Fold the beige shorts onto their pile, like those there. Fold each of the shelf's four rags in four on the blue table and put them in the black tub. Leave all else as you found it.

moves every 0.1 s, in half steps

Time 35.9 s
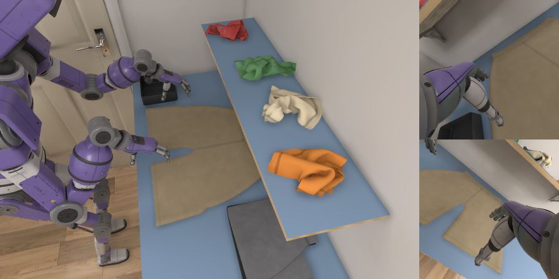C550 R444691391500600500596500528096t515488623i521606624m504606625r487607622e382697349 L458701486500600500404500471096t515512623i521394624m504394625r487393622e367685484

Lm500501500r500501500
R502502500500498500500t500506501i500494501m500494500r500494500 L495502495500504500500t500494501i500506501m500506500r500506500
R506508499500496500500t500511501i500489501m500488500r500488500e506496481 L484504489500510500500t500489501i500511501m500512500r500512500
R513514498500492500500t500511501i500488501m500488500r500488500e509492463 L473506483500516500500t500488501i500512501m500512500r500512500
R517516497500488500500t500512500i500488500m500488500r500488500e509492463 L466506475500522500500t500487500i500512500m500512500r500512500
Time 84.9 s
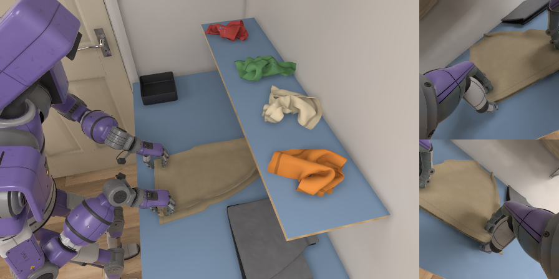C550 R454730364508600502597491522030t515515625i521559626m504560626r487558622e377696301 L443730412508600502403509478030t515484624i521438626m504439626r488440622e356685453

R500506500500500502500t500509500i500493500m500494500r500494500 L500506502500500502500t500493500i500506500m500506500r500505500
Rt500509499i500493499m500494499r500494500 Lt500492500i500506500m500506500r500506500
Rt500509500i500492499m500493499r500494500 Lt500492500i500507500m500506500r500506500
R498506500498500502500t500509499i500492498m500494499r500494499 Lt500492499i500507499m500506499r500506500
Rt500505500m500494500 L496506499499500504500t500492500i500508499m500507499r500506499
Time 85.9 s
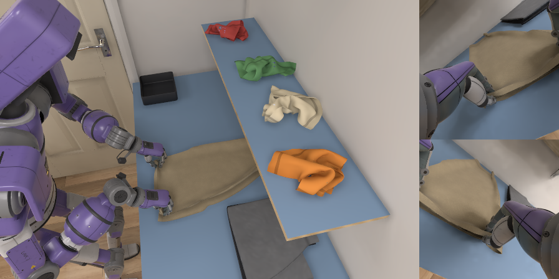C550 R454730364507600502597493522001t516532624i520546624m505549624r487547621e378696301 L443730412507600501403507479003t515469626i521451625m504450626r487453621e356685453

Rt504538481 Lt501481494i499508497m501506497
Rt504538481i498479489 L500508502t503466486i498517492m501512495
Rt505540480i497478487m501488494 Lt505458477i497523487m501515492
R500506498m502487494 Lt505459478
Rt505541480i497479488 L498506502
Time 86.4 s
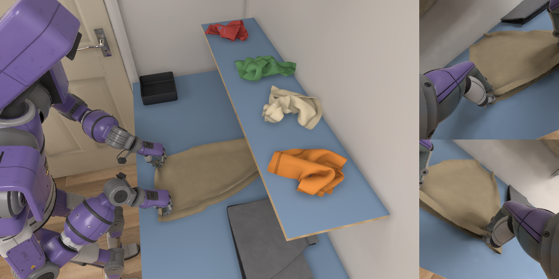C550 R453730364507600502597493522000t516532624i521546624m504547625r487547621e378696301 L443730412507600501403507479000t516465625i521452625m505452626r487453621e356685453

R500502498 L498502502
R500496498500500500500 L500498502500500498500
R502490498500500498500t505541479 L502490502i497523487
R502482500501500496500 L502482502503498496500t505460478
R502476500501500494500 L502476502503498494500
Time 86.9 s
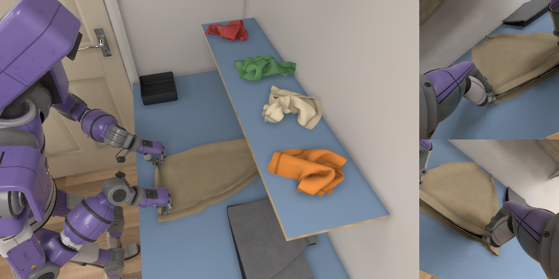C550 R454727364509600502597491522000t516533624i521547625m503547625r487547621e378696301 L444727412509600502403510478000t516465624i521452625m505452626r487453621e356685453

R500476500501500494500 L500476500501500494500
R500476500501500494500 L500478500
R500478500 L502480500501500496500
R502482500500500498500 L502482500501500496500
R502488500501500496500 L500486500
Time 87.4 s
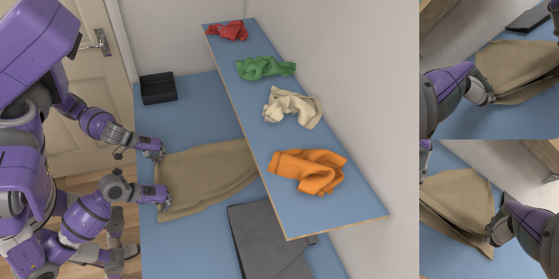C550 R454721364513599503597487522000t516533624i521547625m503547625r487547621e377696302 L444721412513599503403513478000t516465624i521452625m505452626r487453621e355685454

R500494500 L500492500500500498500
hold
hold
R500500500
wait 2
R496510497501500496500 L496490497500504500500e506494511
R493522493501498492500 L495478495500508500500
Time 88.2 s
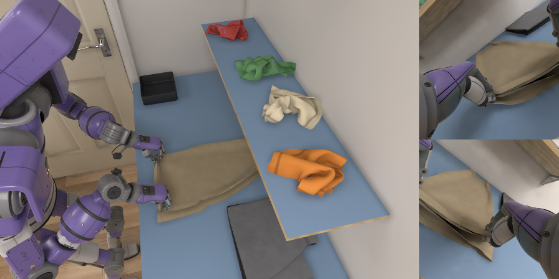C550 R454722364515599503596484522000t516533624i521547625m503547625r487547621e376696301 L444720412514599503403514479000t516465624i521452625m505452626r487453621e356684455

R491526492501496492500 L495474495500510502500
R493524493501494492500 L495476495500508500500
R497514495 L496484497500506500500
R498506498
hold
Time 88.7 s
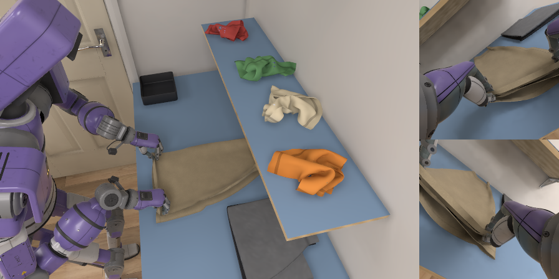C550 R453726363520598505595479525000t516533624i521547625m503547625r487547621e373694296 L443715411514599502402514486000t516465624i521452625m505452626r487453621e357682458

hold
hold
Rt504538481i497480489m502490494r500502501
Rt501520492i499499498m501506499r499514503
Rt499491500i500524502m500527502r497530502
Rt499476501i500533501m500534501r499530500
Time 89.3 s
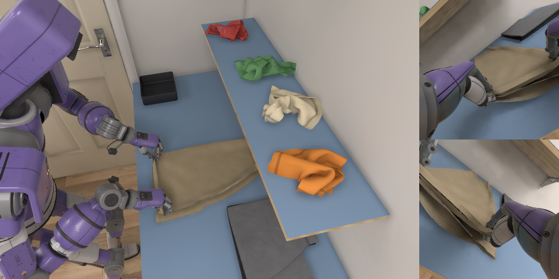C550 R453726363520598505595479525012t516534623i521560626m504563627r485568624e373694296 L443715411514599502402514486000t516465624i521452625m505452626r487453621e357682458

R500500498t499468501i499528499m500528499r501519498
Rt500480500i500519498m500515498r503510498
Rt500494499i500508499m500505499r502506499
Ri500503500
Rt500501500
hold
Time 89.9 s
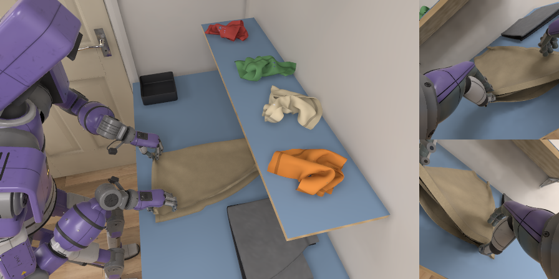C550 R453726363520598505595479525060t515509624i521584625m504584625r488584622e373694296 L443715411514599502402514486000t516465624i521452625m505452626r487453621e357682458

hold
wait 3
R498498500503498496500
R496496499503496493500e497492481
R496496499504496489500
R494496501505494487500
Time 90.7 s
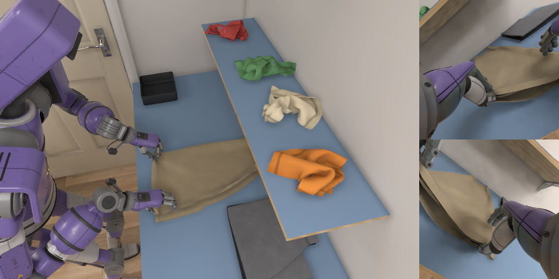C550 R453725363526596508592473527060t515509624i521584625m504584625r488584622e372693293 L443715411514599502402514486000t516465624i521452625m505452626r487453621e357682458

R490496500505492485500
R489494502505490483500
R487498502505490483500
R487500504505490485500
R486500510507490485500
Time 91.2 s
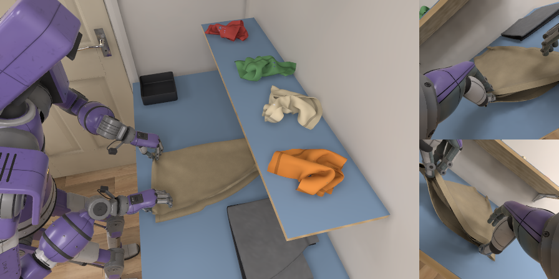C550 R450724364539591515584458533060t515509624i521584625m504584625r488585622e366689288 L443715411514599502402514486000t516465624i521452625m505452626r487453621e357682458

R485500514507488485500
R483500517507488487500
R482502519506490489500
R484502521506492491500e487496504
R487500518504492491500e496498499
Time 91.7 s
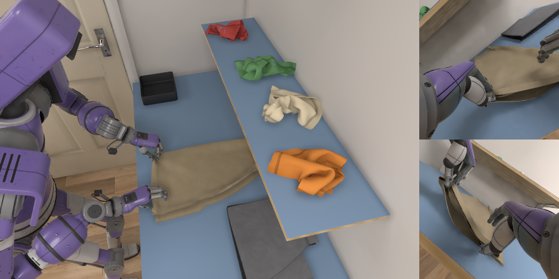C550 R446724369547585524575447538060t515509624i521584625m504584625r488584622e361687288 L443715411514599502402514486000t516465624i521452625m505452626r487453621e357682458

R487500514503494493500e501500496
R490502510503496496500e503500496
R495500507
hold
hold
hold
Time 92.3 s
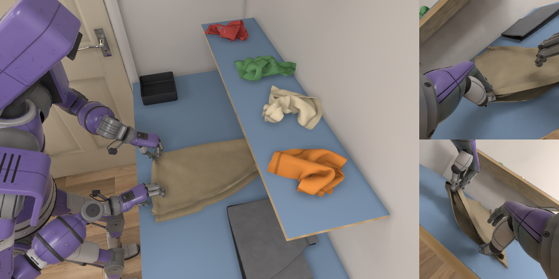C550 R444724372549583527573444540060t515509624i521584625m504584625r488584622e361687287 L443715411514599502402514486000t516465624i521452625m505452626r487453621e357682458

Re509500494
Re523502484
Re533502478
R500500502
R499500508e512504500 L500496500
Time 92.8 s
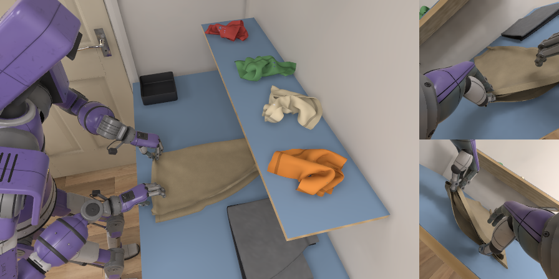C550 R444724372549583527573444539060t515509624i521584625m504584625r488584622e366687284 L443715411514599502402514486000t516465624i521452625m505452626r487453621e357682458

R495502515498500502500 L500494500
R496502522497502504500 L500492500
R495500528499502504500e508512522 L500492500
R495500528497502504500e521514516 L500492500
R496502530497502506500e530516516 L500494500
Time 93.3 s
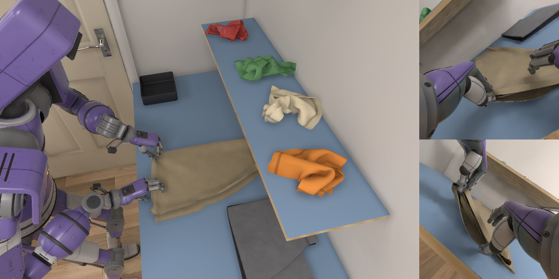C550 R443725378547585525575447539060t515509624i521584625m504584625r488584622e369690288 L443713411514599502402514486000t516465624i521452625m505452626r487453621e357682458

R496502530497504506500e533516518 L500496500
R499502528497502504500e518514524 L500496500
R505502527e505512529
R514500525
R518500522
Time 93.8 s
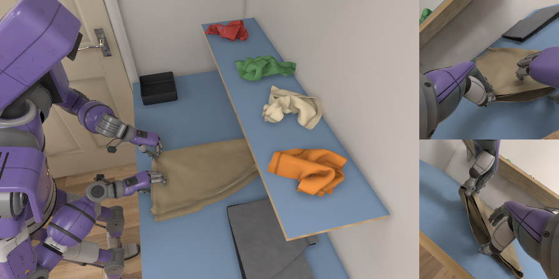C550 R444725385545586522577450539060t515509624i521584625m504584625r488584622e373694295 L443712411514599502402514486000t516465624i521452625m505452626r487453621e358682458

R523500517
R526500511
R527500507
R525500507
R522500504
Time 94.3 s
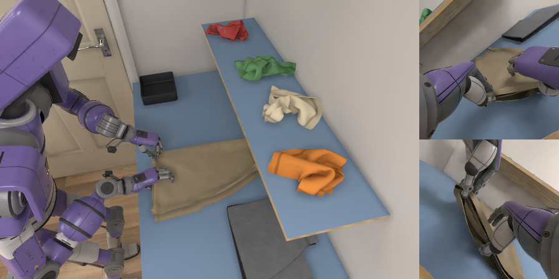C550 R451725388545586522577450539060t515509624i521584625m504584625r488584622e378696299 L443713411514599502402514486000t516465624i521452625m505452626r487453621e358682458

R518500503
R510500502
hold
hold
R500500498
R501500494500502500500 L500502502
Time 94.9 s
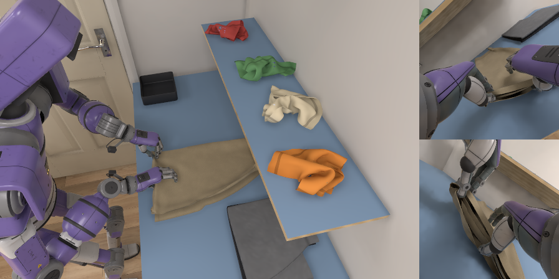C550 R453725389545586522577450539060t515509624i521584625m504584625r488584622e380696300 L443713411514599502402514486000t516465624i521452625m505452626r487453621e358682458

R502500488500504500500 L500504502
R505500483500504500500 L498506502
R506500477500506500500 L498506502
R505500474500506498500 L499506504
R505500472500506498500e495494483 L499508504
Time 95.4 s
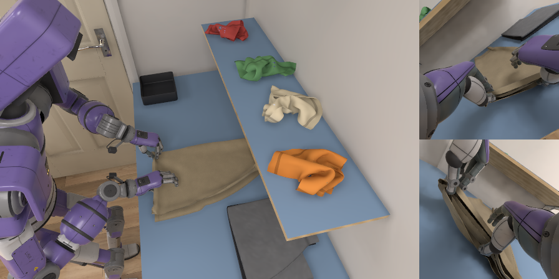C550 R454725384546586521578449536060t516509624i521584625m504584625r488584622e378696297 L443714412514599502402514486000t516465624i521452625m505452626r487453621e357682458

R507500473500508498500e497494483 L499508504500498500500
R507500471500508500500 L499508504
R506500471500508500500 L500508502
R505500472500508500500 L498510502502498500500
R506500471500508498500 L498510502
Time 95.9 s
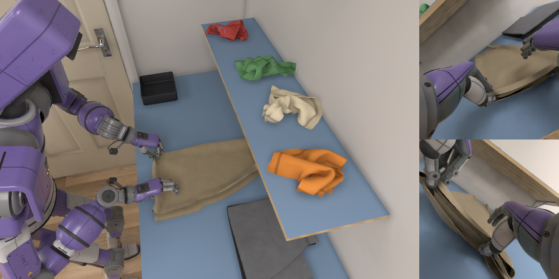C550 R456725376548586518581449530060t516509624i521584625m504584625r488584622e377694293 L443717412514599502402514484000t516465624i521452625m505452626r487453621e356682458

R506500471500506498500t499500501 L498508502500498500500
R504500470500506500500 L498508502
R503500472500508500500 L498508502500498500500
R503502474500508500500t499500500 L500510502500498500500
R502502476500506500500 L500508500
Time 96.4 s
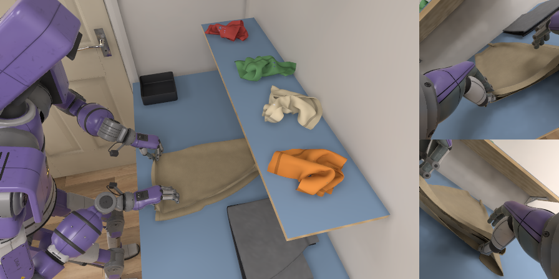C550 R457725368550586515582448524059t516510625i521584625m504584625r488584622e374692290 L442719413514599503403514482000t516465624i521452625m505452626r487453621e354682457

R502500480500504500500 L498506500500498500500
R501500486500504500500 L498504500
R501500492
hold
hold
hold
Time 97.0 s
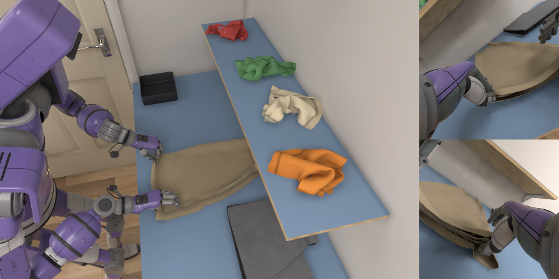C550 R458725364550586513583448522060t515509625i521584625m504584625r488584622e373691289 L442720413514599503403514482000t516465624i521452625m505452626r487453621e354682456

R498500500i500498501m500499500r500499500
R498502500500500502500t500504500i500494501m500495500r500495500
R496502499
R496502499497500504500m500495500r500495500
R496502499t500504500i500494500m500495500r500495500
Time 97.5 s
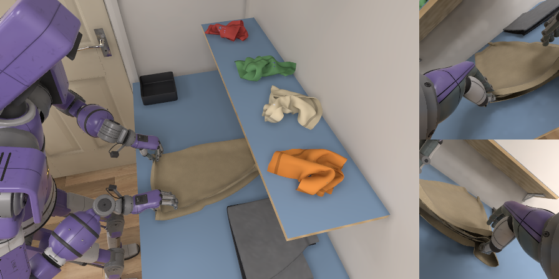C550 R457726364548587512584450522051t515513625i521579626m504579625r488579622e372691289 L442720413514599503403514482000t516465624i521452625m505452626r487453621e354682456

R498502500500500502500i500494500m500495500r500495500
R496502499500500502500t500504500i500493500m500495500r500495500
R496502499500500502500t500504500i500493500m500495500r500495500
R496502499499500504500t500505500i500493500m500495500r500495500
Rt500505500i500493500m500495500r500495500
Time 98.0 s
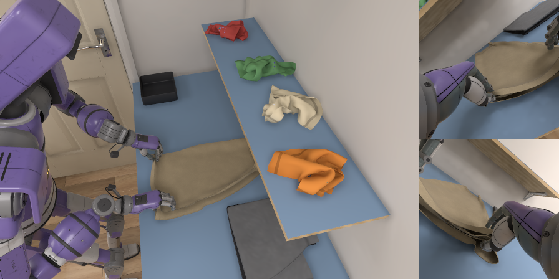C550 R456726364546588512585452522035t515519625i521567626m504571625r488571622e372691288 L442720413514599503403514482000t516465624i521452625m505452626r487453621e354682457

R498500500500500502500t500505500i500493500m500495500r500495500
R496502499500500502500t500506499i500493499m500495500r500495500
R496502499500500502500t500506499i500493499m500495500r500495500e505500495
R496502499500500502500t499506500i500493500m500495500r500495500
R496502499499500504500m500495500r500495500
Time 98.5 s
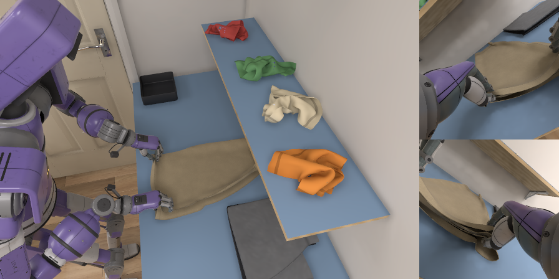C550 R455727364544589512586454522018t515527624i521557626m504563625r488563622e373691288 L442720413514599503403514482000t516465624i521452625m505452626r487453621e354682457

R496502499t500504500i500495500m500495500r500495500
R496500499500500502500t500505500i500493499m500495500r500495500
R496500499500500502500t500506500m500495500r500495500
R496502499500500502500t500505500i500494499m500495500r500495500
R496502499500500502500t500506500m500495500r500495500
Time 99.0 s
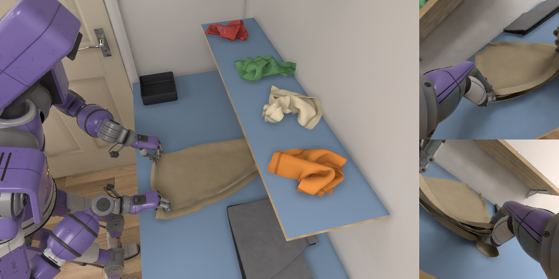C550 R454727364542590511587456522004t515533625i521550625m504555626r488555622e373691287 L442720413514599503403514482000t516465624i521452625m505452626r487453621e354682457

R496502497499500504500t500506500m500495500r500495500
R496502497t500507500m500494500r500494500
Rt500504499i500497499m500494499r500494500
Rt501512497i500494498m500496498
Rt502528489i498485493m501492495
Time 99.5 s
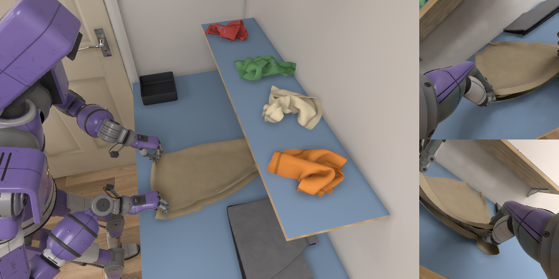C550 R453728363541591511588457523001t515535626i522550626m503551626r488548622e373691287 L442720413514599503403514482000t516465624i521452625m505452626r487453621e354682457

Rt505541480i497477488m501489493
Rt505544476i495475487m502486492
Ri493478488
Ri495475487
Rt507544476
R500498500
R500494500t507545476i496476487m504485493 L500496500500500498500
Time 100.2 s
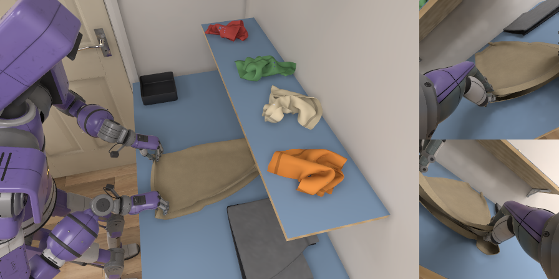C550 R453727363541590511588457523000t514536625i522548625m501552626r488547622e373691287 L442720413514599503403514482000t516465624i521452625m505452626r487453621e354682457

R500488500498500502500 L500492500501500496500
R500482500m504485492 L500490500501500494500
R502476500500502502500m501484491 L500486500501498492500
R502472500 L500484500501498492500
R502470500500502502500m502484491 L500482498502498490500
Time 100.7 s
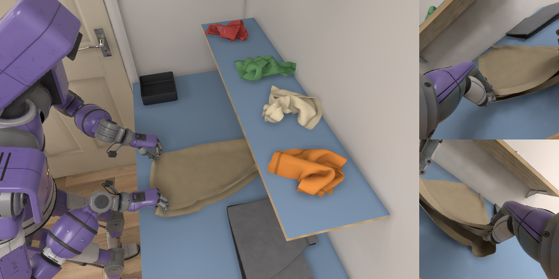C550 R453722363540591510588459522000t515536625i522549625m505552627r488547622e373691288 L442717413519598504404520481000t516465624i521452625m505452626r487453621e352682456

R502470500499502504500 L500482500502498490500
R502470500 L500482500502498490500
R504470501500502502500e513504505 L500482500502498490500
R504470499500502502500 L500482498502498490500
R502472498 L500484498501498492500e498498502
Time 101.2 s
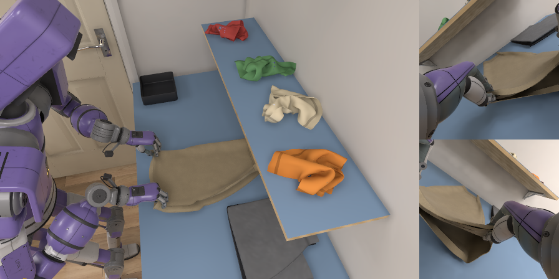C550 R454714363538592509590461521000t515536625i522549625m505552627r488547622e376692289 L443712413529596506407529480000t516464624i521452625m505452626r487453621e349682455

R500474500500502502500 L498486498503500493500
R502478500 L500488500503500493500
R502486500500500502500 L500492500
R500492500
hold
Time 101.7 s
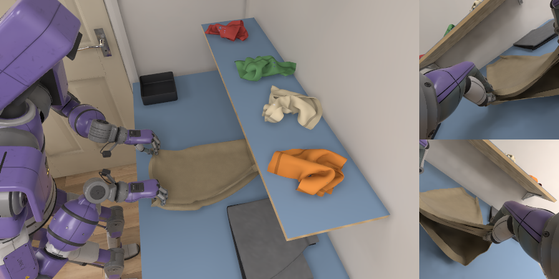C550 R454709363537593509590462521000t515536625i522549625m505552627r488547622e377693291 L443709412533594508408534480000t516464624i521452625m505452626r487453621e349682455

hold
hold
R514494503 L513494505500500498500
R529486506 L527486507
R545478508500498500500 L543478512500500498500
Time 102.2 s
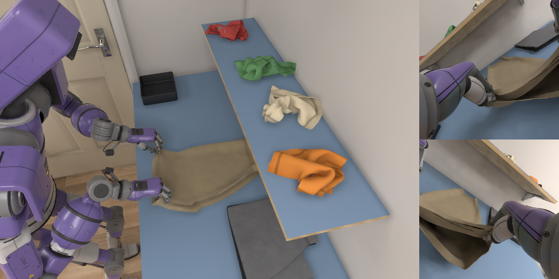C550 R459707364537593509590462521000t515537625i522549625m505552627r488547622e380694292 L447707414534594508408535480000t516464624i521452625m505452626r487453621e351683455

R553472508 L552472514500502498500
R557464509500496500500 L558466515500502498500
R561458511e577506523 L560458515501502496500e561500511
R561452511500496500500 L558452515501504496500
R555448512500496498500 L554448516501502496500
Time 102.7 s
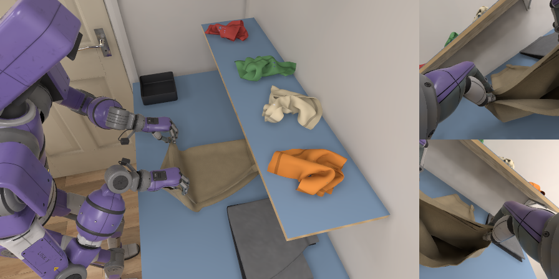C550 R475696367537593510589462524000t515537625i522549625m505552627r488547622e398696299 L463696418537593508409537482000t516464624i521452625m505452626r487453621e366683457

R551442512501496494500 L550442513501502492500
R545440508501498492500 L545440510502502490500
R541436508503498493500 L539438509501502492500
R537434509503498493500 L537436509501502492500
R535430507502498490500 L537432511502502490500e549482511
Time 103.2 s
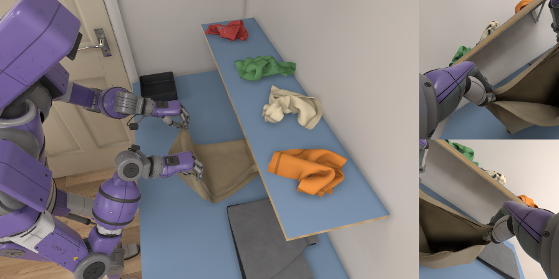C550 R487679370542590512586456525000t515537625i522549625m505552627r488547622e414694306 L475679420544590508412544484000t516464624i521452625m505452626r487453621e381682458

R531432506502498490500 L533432508502502490500
R529428507503498493500 L529428507501502492500
R527430507503498493500e555474520 L525428507501502492500
R526428505502498490500 L525426507502504490500
R524428504502498490500e555468508 L523428506502504490500
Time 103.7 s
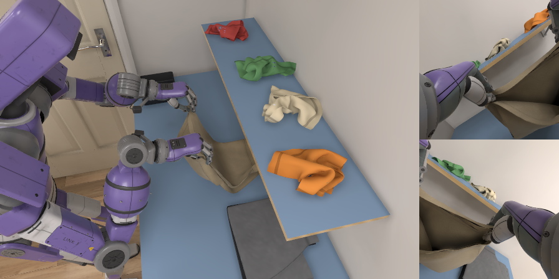C550 R495659372549586515582448526000t515537625i522549625m505552627r488547622e429688313 L483659422551586508415552487000t516464624i521452625m505452626r487453621e394676460

R524426504504496491500e561460501 L521426506500502490500
R522426504504498491500e559458501 L522426504500502488500
R518424503504498491500 L520424504502502488500
R514426503504496491500 L513426505502502490500
R508424501504496489500 L506424503502502490500
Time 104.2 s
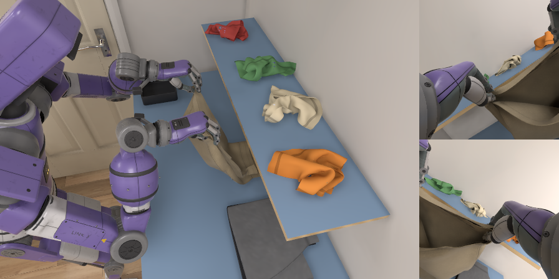C550 R500638373557580519576440526000t515537625i522549625m505552627r488547622e443677315 L488638424559580508421560489000t516464624i521452625m505452626r487453621e406668460

R502424500504496489500e544454502 L502424500502504488500
R500424498504498489500e547446488 L500424500500504488500e529464507
R498424498504498489500e541450498 L498424500500504488500
R496428497504496491500e531458508 L496428501502502488500
R496436499504496491500 L496436501502502490500
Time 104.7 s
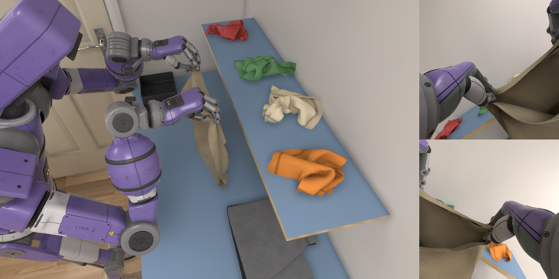C550 R500618373564573524569432526000t515537625i522549625m505552627r488547622e454665316 L488618424568573507427568493000t516464624i521452625m505452626r487453621e414658461

R498446500503498493500 L498446500501502492500
R498462500501498494500 L498462500501502494500
R498480498 L498478500
R498492500
hold
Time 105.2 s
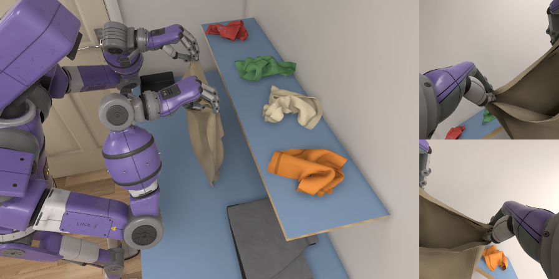C550 R500611373566571525566430526000t515537625i522550625m505552627r488547622e457660318 L488611423570571507429570494000t516464624i521452625m505452626r487453621e418654461

hold
hold
hold
hold
hold
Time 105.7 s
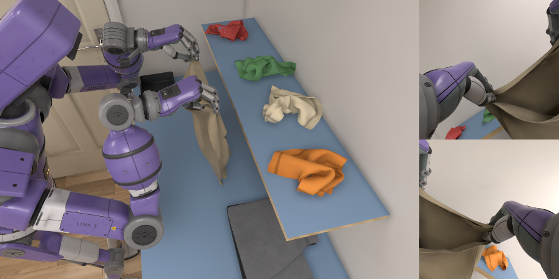C550 R500611373566571525566430526000t515537625i522550625m505552627r488547622e457660318 L488611423570571507429571494000t516464624i521452625m505452626r487453621e418654461

hold
hold
hold
hold
hold
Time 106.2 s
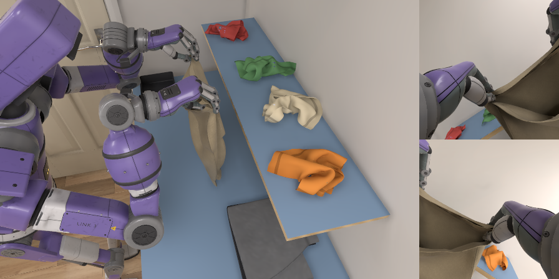C550 R500611373566571525566430526000t515537625i522550625m505552627r488547622e457660318 L488611423570571507429571494000t516464624i521452625m505452626r487453621e418654461

hold
hold
hold
hold
hold
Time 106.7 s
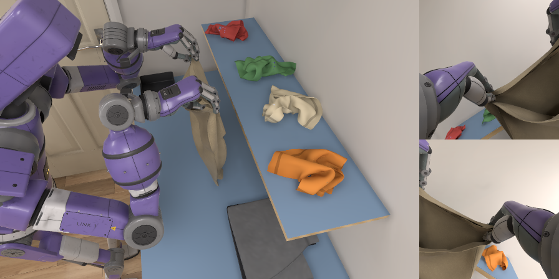C550 R500611373566571525566430526000t515537625i522550625m505552627r488547622e457660318 L488611423570571507429571494000t516464624i521452625m505452626r487453621e418654461

hold
hold
hold
hold
hold
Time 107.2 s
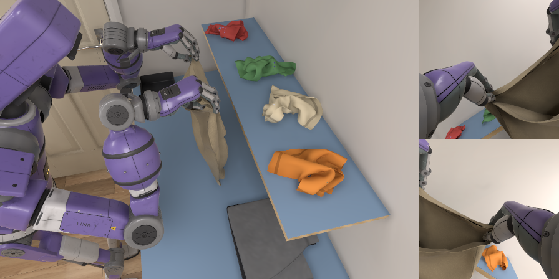C550 R500611373566571525566430526000t515537625i522550625m505552627r488547622e457660318 L488611423570571507429571494000t516464624i521452625m505452626r487453621e418654461

hold
hold
hold
hold
hold
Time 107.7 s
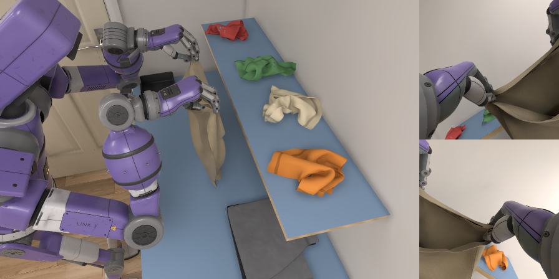C550 R500611373566571525566430526000t515537625i522550626m505552627r488547622e457660318 L488611423570571507429571494000t516464624i521452625m505452626r487453621e418654461

hold
hold
hold
hold
hold
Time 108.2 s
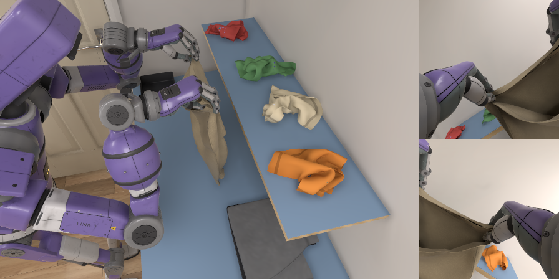C550 R500611373566571525566430526000t515537625i522550626m505552627r488547622e457660318 L488611423570571507429571494000t516464624i521452625m505452626r487453621e418654461

hold
hold
hold
hold
hold
